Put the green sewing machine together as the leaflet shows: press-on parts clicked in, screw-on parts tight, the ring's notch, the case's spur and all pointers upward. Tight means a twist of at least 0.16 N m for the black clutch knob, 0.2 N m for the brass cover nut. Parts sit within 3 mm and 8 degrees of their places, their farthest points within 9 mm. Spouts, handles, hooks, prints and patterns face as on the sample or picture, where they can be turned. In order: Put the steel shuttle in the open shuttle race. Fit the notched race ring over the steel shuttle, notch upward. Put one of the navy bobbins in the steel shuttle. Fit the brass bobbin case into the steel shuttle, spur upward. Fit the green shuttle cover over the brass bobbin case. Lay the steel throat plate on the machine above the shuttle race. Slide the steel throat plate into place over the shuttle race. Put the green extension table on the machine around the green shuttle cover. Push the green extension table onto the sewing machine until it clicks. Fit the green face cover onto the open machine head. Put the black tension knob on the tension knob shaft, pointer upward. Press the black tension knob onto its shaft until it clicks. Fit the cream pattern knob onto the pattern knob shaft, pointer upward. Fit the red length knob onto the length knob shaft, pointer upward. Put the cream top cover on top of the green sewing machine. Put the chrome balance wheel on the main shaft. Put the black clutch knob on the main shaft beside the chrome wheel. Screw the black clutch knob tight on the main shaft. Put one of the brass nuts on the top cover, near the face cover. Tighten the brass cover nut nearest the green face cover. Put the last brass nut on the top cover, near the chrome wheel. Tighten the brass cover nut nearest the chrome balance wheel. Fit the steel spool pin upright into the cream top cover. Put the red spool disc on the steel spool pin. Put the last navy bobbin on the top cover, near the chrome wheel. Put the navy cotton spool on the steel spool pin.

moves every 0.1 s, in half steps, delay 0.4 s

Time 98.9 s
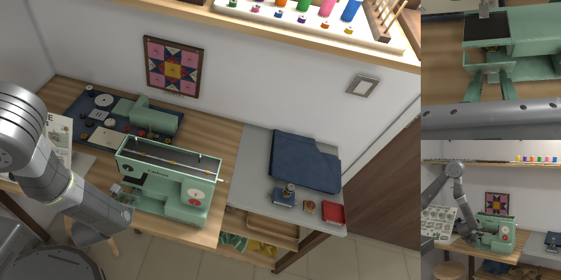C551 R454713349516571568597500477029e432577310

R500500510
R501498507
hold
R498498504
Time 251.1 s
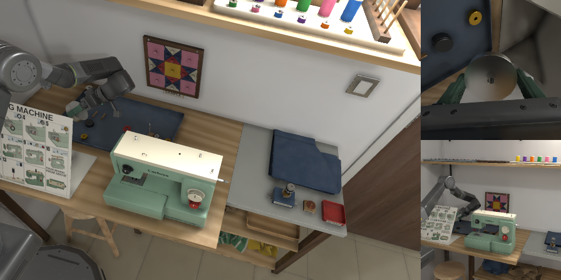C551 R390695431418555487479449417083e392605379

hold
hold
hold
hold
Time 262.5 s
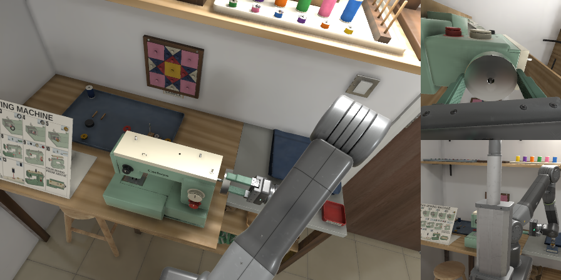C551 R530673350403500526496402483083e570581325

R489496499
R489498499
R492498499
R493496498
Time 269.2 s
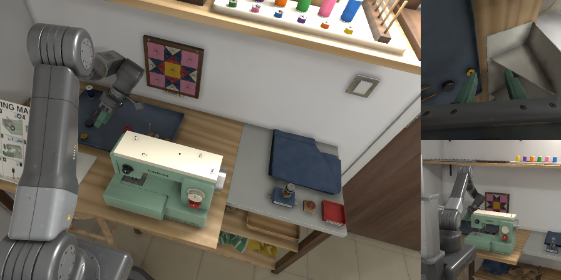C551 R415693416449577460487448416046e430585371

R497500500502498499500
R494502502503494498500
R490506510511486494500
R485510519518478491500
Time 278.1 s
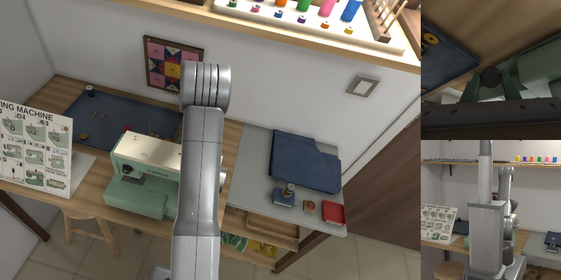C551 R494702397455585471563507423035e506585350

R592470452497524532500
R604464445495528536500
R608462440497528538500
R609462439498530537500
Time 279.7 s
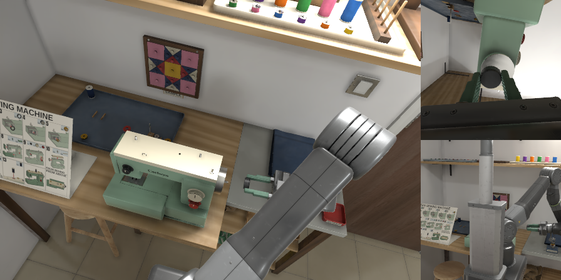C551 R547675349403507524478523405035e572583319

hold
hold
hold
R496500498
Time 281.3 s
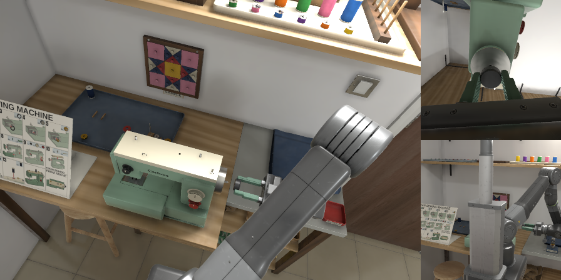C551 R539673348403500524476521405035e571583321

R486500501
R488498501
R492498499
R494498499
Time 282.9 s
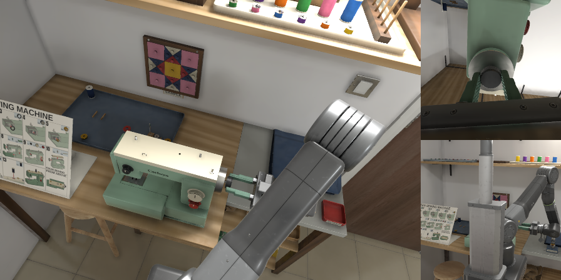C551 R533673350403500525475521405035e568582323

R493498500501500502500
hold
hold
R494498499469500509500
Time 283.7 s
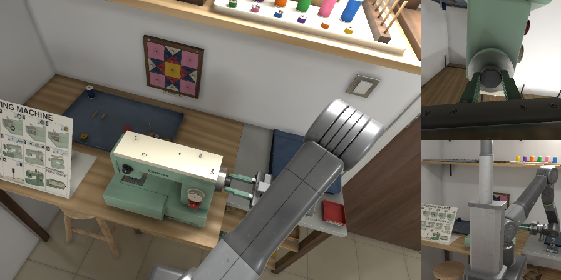C551 R532673350403500525475519405035e567582323

R494498499386500530500
R494498499386500529500
R494498499388500531500
R494498499388500531500
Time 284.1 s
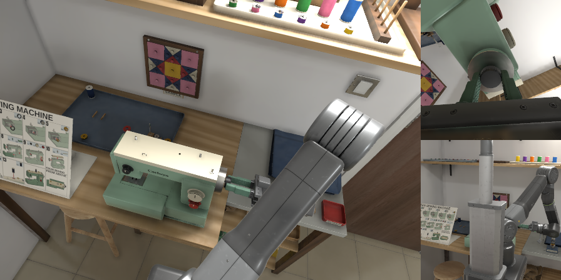C551 R532673350403500525478449417035e567582323

R494498499388500531500
R494498499388500531500
R494498499386500532500
R494498499386500532500
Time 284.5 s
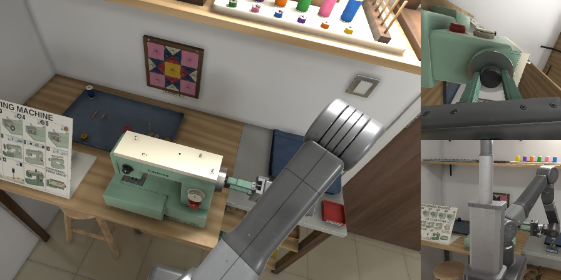C551 R532673350403500525496401484035e567582323

R494498499388500531500
R494498499388500531500
R494498499386500529500
R494498499386500529500
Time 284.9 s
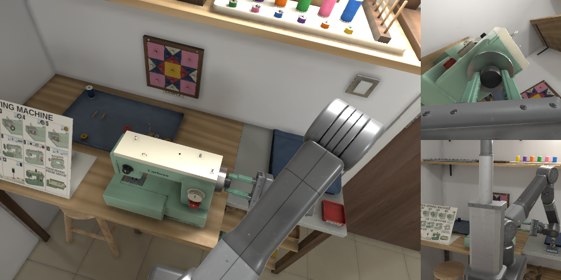C551 R532673350403500525518431570035e567582323

R494498499386500529500
R494498499386500530500
R494498499386502530500
R494498499386502530500
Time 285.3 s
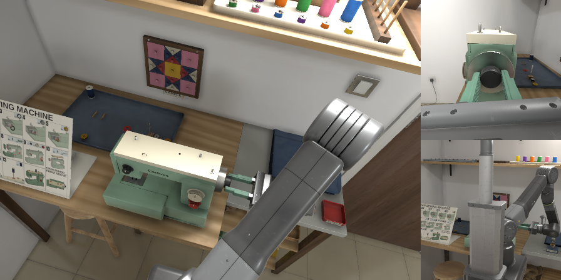C551 R532673350403500525524510596035e567582323

R494498499388500531500
R494498499386500530500
R494498499386500530500
R494498499386500530500
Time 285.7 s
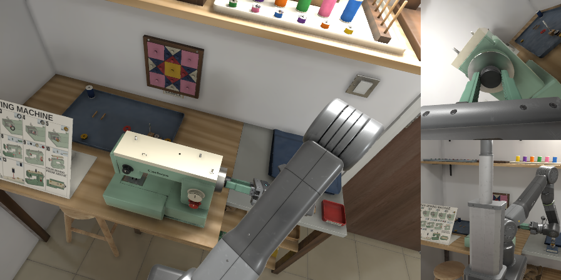C551 R532673350403500525516576563035e567582323

R494498499389500530500
R494498499401500526500
R494498499419500522510
R497498500453500514509
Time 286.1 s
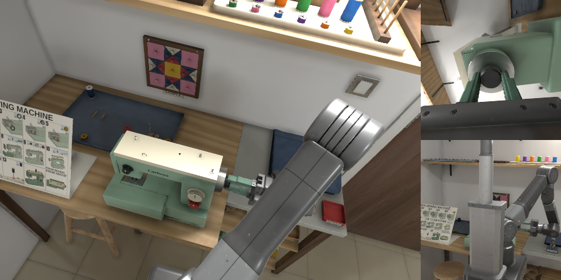C551 R532673350403500525496599485035e567582323

R497498500482500506500
hold
R496500498504500499500
R496498498534500492500
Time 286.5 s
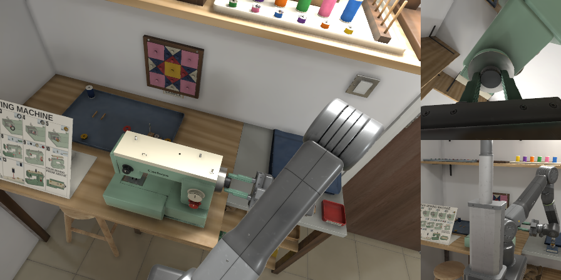C551 R532673350403500525481566428035e567582323

R498498497565500483500
R499498498590500476500
R499500498603500473500
R497500500609500471500
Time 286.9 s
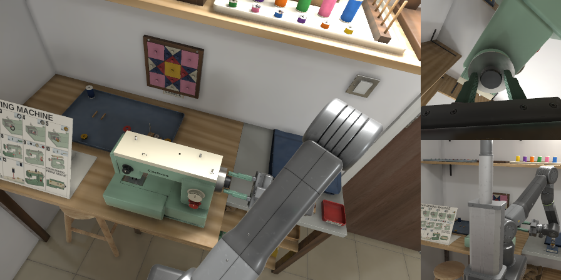C551 R532673350403500525481567428044e567582324

R496498498612502472500
R498498497612502472500
R498500497612500472500
R497500500614500471500
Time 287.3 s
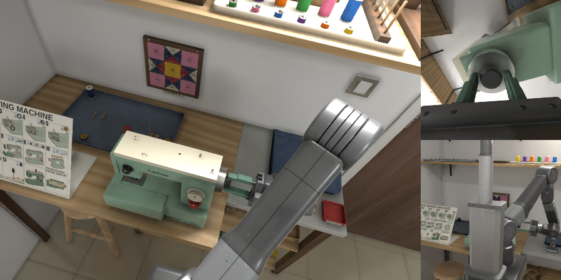C551 R532673350403500525499600498044e567582324

R497498500614500470500
R499498498611500470500
R498498497611500470500
R498498497612500472500
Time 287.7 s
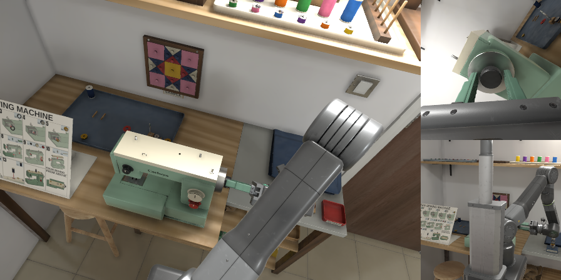C551 R532673350403499525518566573044e567582324

R497500500612500472500
R497500500612500472500
R498498497612500472500
R498498497612502472500
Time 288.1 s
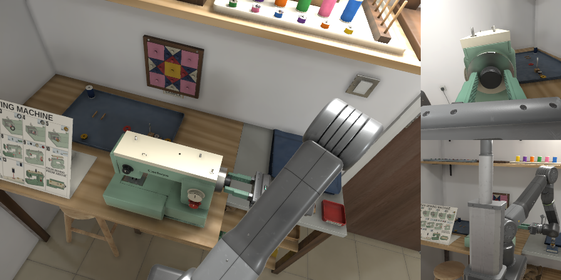C551 R532673350403500525525496597044e567582323

R499498498612502472500
R497500500611500470500
R497500500612500469500
R496498498612500469500
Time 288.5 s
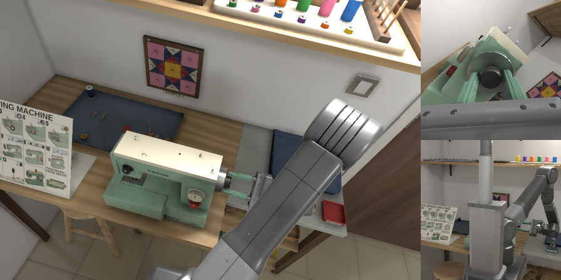C551 R532673350403499525516422560044e567582324

R498498497612500472500
R499498498612500472500
R499500498612502472500
R498498497611502470500
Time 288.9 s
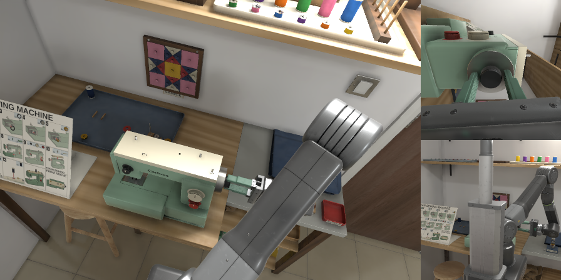C551 R532673350403500525495402481044e567582324

R496498498609500471500
R497498500599500474500
R497500500580500479494
R499500498547500486500
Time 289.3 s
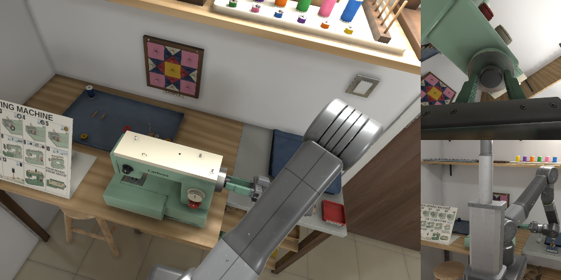C551 R532673350403499525477460411044e567582323

hold
hold
R498498497500500500494
hold
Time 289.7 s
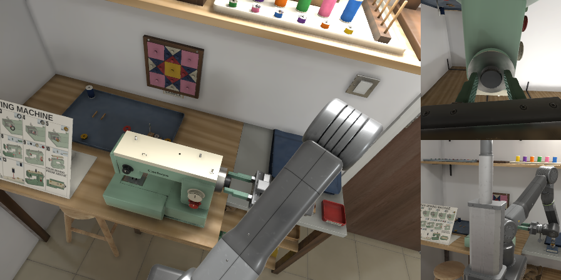C551 R532673350403500525476519405044e567582324

R497498500500500500494
hold
hold
R497498500467500510500
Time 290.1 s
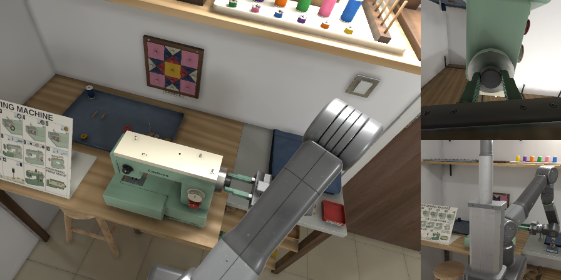C551 R532673350403500525476520405035e567582324

R497498500433500518500
R497498500410500524500
R497498500395500528500
R497498500388500528500
R497498500388500528500
R497498500389500530500
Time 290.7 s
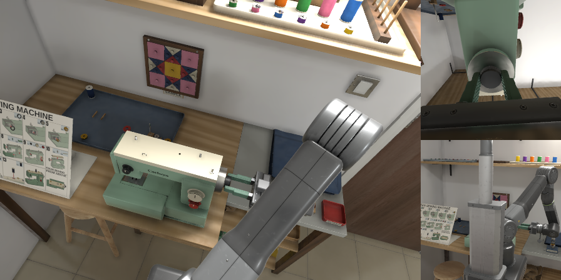C551 R532673350403500525475495403035e567582324

R497498500389500530500
R497498500389500530500
R497498500388500531500
R497498500388500531500
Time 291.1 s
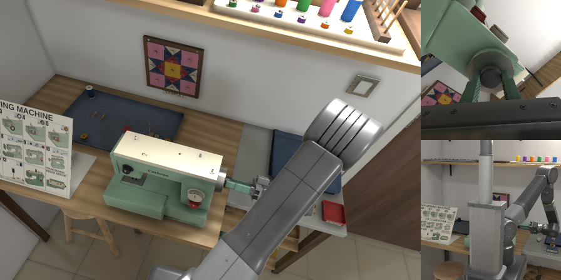C551 R532673350403500525486416447035e567582323

R497498500389500530500
R497498500389500530500
R497498500388502531500
R497498500388502531500
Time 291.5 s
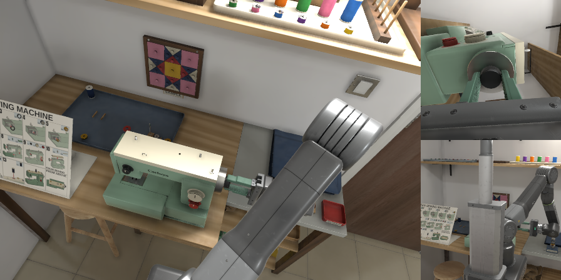C551 R532673350403500525504402517035e567582323

R497498500389502530500
R497498500389502530500
R497498500389502530500
R497498500389502530500
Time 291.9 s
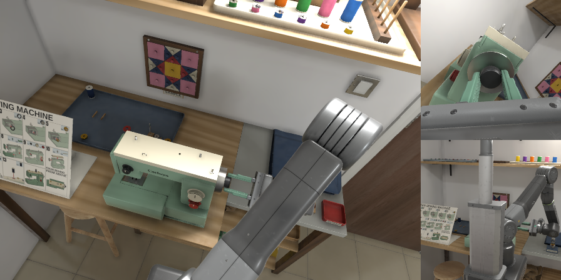C551 R532673350403501524521449584035e567582324

R497498500388502528500
R497498500386500529500
R497498500388500528500
R497498500388500528500
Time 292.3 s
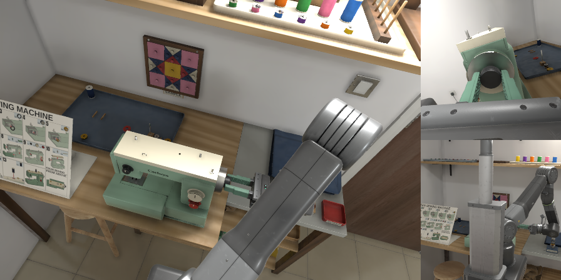C551 R532673350403500524523533592035e567582324

R497498500388500528500
R497498500388500528500
R497498500391500529500
R497498500401500526500
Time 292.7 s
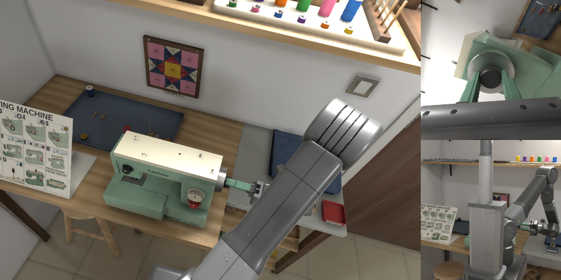C551 R532673350403500525509593535035e567582324

R497498500420500521510
R497498500454500513509
hold
hold
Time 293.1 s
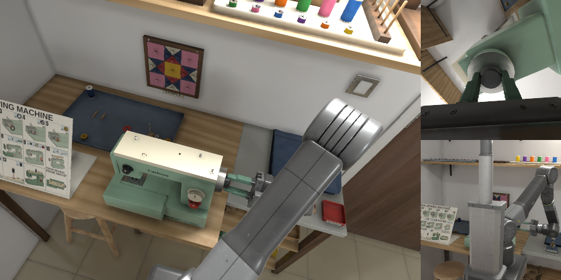C551 R531673350403500525486583447035e567582324

R498498497504502499500
R498498497532502493500
R498500497565500483500
R497500500590500476500
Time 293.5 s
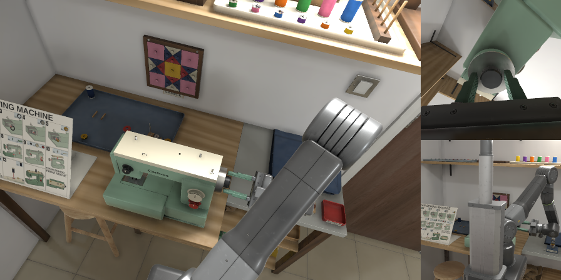C551 R531673350403500525481564425044e567582324

R497498500605500472500
R499498498609500471500
R498498497612500472500
R498500497612500472500
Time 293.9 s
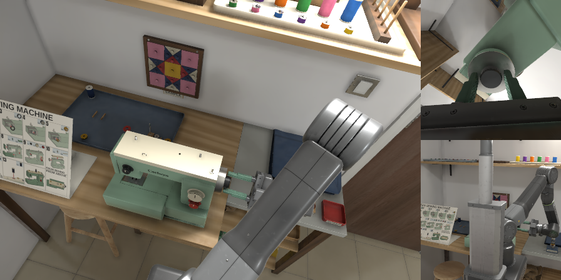C551 R531673350403500525485581443044e567582324

R497500500612500472500
R497498500612502472500
R498498497612502472500
R498498497612500469500
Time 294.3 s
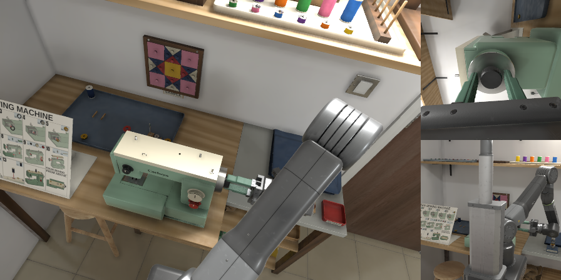C551 R531673350403500525504598519044e567582324

R497500500612500469500
R497500500612500472500
R499500498612500472500
R498498497612500472500
